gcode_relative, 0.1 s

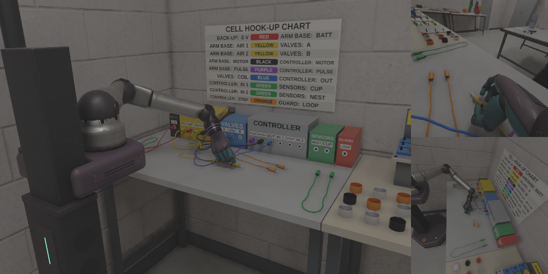R 545 -177 21, 26 -41 -88, -85 -52 -1, 13, tips 17 27 107, 17 67 108, 7 43 74, -10 41 66, -22 39 60. Base. Camera -541 -783 509, 79 54 -29, 56 -83 -4

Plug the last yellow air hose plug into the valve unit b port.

G91 G1 X-0.5 Y-0.7 Z-2.0 A0.0 B0.0 C-5.6 S13.6
